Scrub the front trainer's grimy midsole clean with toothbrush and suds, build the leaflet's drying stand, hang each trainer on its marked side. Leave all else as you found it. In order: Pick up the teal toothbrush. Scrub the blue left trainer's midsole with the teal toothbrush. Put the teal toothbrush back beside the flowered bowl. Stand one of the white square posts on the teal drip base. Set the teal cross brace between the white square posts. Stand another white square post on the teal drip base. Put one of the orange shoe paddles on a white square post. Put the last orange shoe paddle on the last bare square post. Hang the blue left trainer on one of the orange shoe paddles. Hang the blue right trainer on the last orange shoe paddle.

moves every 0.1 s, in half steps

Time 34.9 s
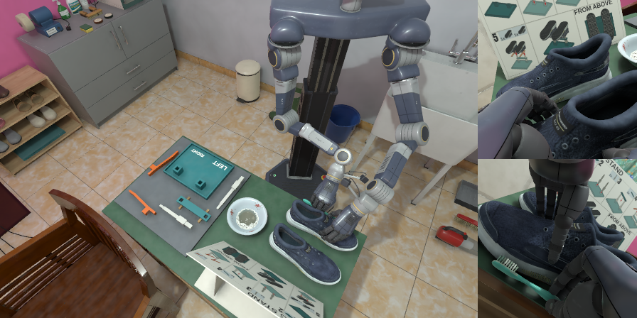C553 R575753371488597479446475419004t513534624i517553624m503553625r486552622l472552609e543712463 L574744351464590522554500584071t516499624i521414625m504411625r488409622l473412609e657693420

R423500531500500500500t502532485i502483492m502491495r502493497 Ll500507501
R412502540
R410504538
R412502534501498498500i501485493
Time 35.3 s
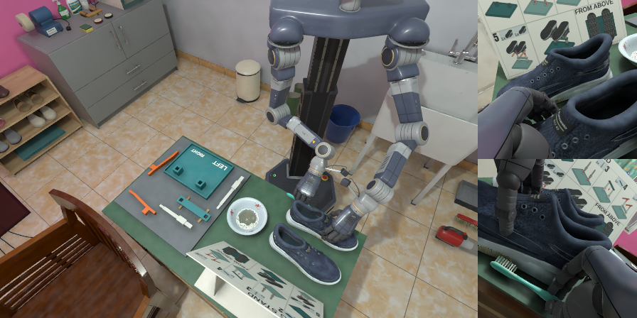C553 R557753380487597478447475419004t514534624i520553624m505553625r487552623l472552609e536715477 L574744351464591522553500585071t516499624i521414625m504411625r488409622l473412609e657693420

R410500533501494498500
R409500534500484500500i499488494
R409500531500476500500t502534484i496492496m500492496
R404500522500476500500
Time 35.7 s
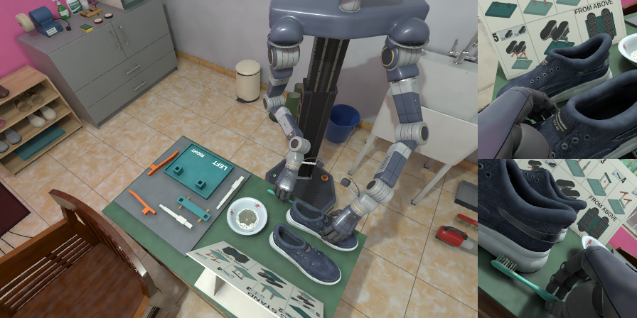C553 R537754387491597478458476412004t514534624i523554625m505553625r487552622l472552609e532713496 L574744351464591522553500585071t516499624i521414625m504411625r488409622l473412609e657693420

R407498515499478502500t503533485i497488495r501493496
R449496519
R502498525i498486494r502491496
R568502517500512500500i499484492r502494497
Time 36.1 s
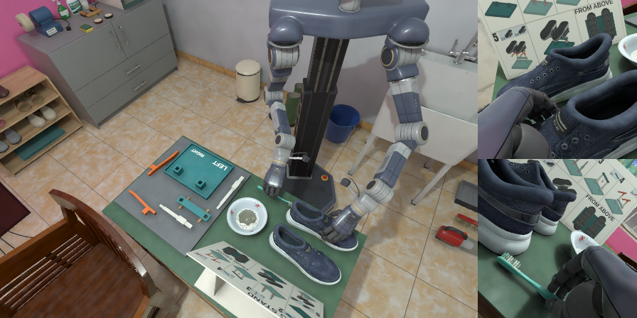C553 R530754391492597477464476410004t515535624i521555625m504553625r487550621l472552609e533710505 L574744351464591522553500585071t516499624i521414625m504411625r488409622l473412609e657693420

R616502498500526500500 Lt490463495l501508502
R630498479499532502500
R627496468499528502500
R618496457500516500500i497484493 Ll501507501
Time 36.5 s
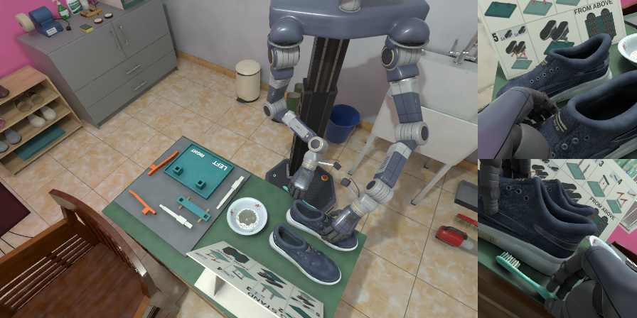C553 R558754385488597478447475419004t516535624i523555625m504553625r488551621l472552609e533714487 L574744351464591523553500585071t516499624i521414625m504411625r488409622l473412609e657693420

R610498450
R606498446
R593498446
R538498456
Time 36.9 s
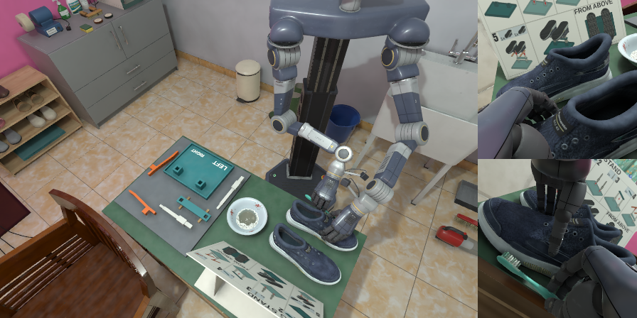C553 R578753373487597478446475420004t516535624i522555625m504553625r488551621l472552609e541713462 L574744351464590523553500585071t516499624i521414625m504411625r488409622l474412609e657693420

R478498473500500500500
R439500505
R424500532
R412502540
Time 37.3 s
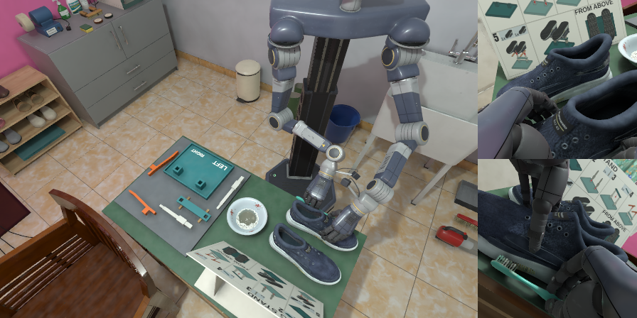C553 R567753376487597478447475419004t514535624i522554625m505553625r487553622l472552609e538714468 L574744351464590522553500585071t516499624i521414625m504411625r488409622l474412609e657693420

R409502537
R409500534501498498500
R407502533501494498500
R410502533500486500500t504532486i498486494m500490495r501491496
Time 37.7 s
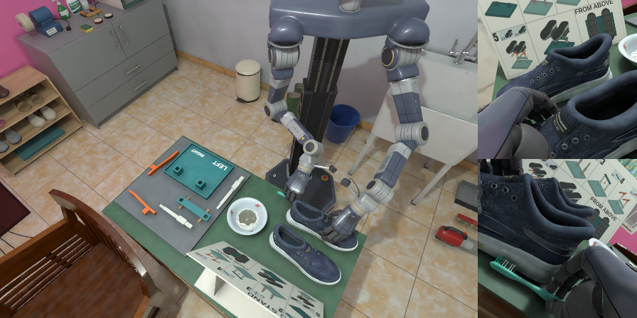C553 R547754384489597478450476417004t514535624i522554625m504554625r487554622l472552609e534714487 L574744351464590522553500585071t516499624i521414625m504411625r488409622l473412609e657693420

R407500530500476500500
R402498521500474500500e504484568
R407498515499480502500
R449496519497488503500 Lt491463495l500508502
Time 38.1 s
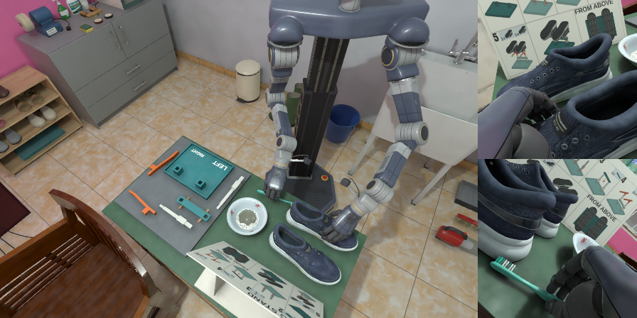C553 R528754388493597477465476410004t514534624i522554625m503553625r486552622l472552609e535711502 L574744351464591522553500585071t516499624i521414625m504411625r488409622l473412609e657693420

R498498527499498502500t505533485
R549500519500508500500
R583500506502518501500t503532485i498484492r501495498
R598498498500520500500 Ll500507501
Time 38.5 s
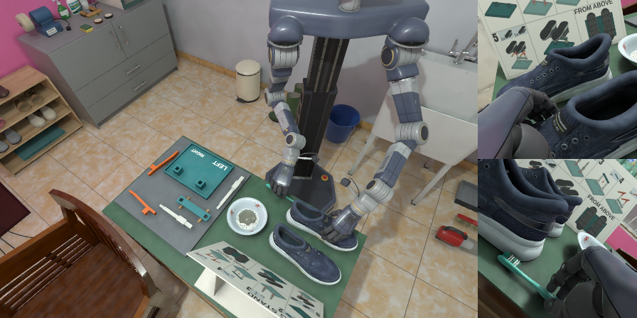C553 R540753391491597477458476413004t516535624i523555625m503552625r487549621l472552609e534710503 L574744351464591522553500585071t516499624i521414625m504411625r488409622l473412609e657693420

R599496496500520500500
R598496498500520500500
R589496498500518500500
R554498499500512500500
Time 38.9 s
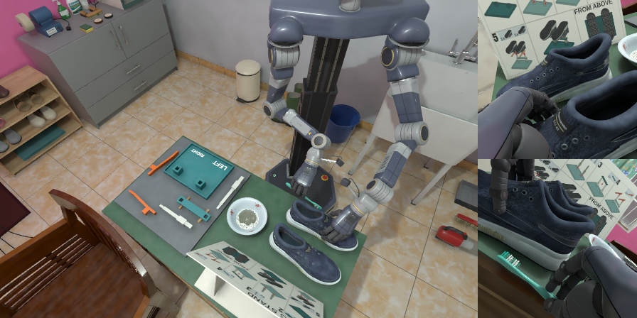C553 R559753390488597478447475419004t517535625i524555625m503552625r487549621l472552609e533714488 L574744351464591523553500585071t516499624i521414625m504411625r488409622l473412609e657693420

R518498500
hold
hold
hold
